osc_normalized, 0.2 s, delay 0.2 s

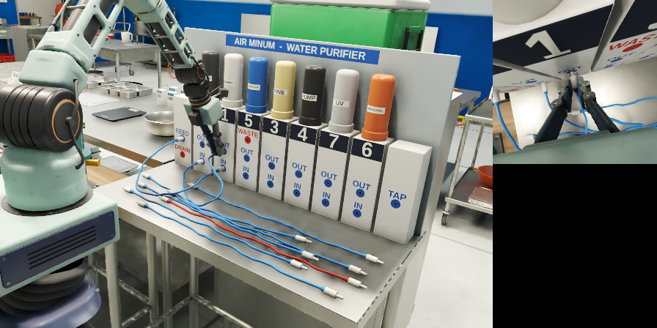R 655 139 122, 42 0 -91, 0 -100 1, 13. Base. Camera -316 -682 563, 76 55 -36, 60 -80 5

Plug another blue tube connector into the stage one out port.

[0.003, -0.005, 0.000, 0.000, 0.000, 0.000, 0.99, 0.000, 0.000, 0.000]
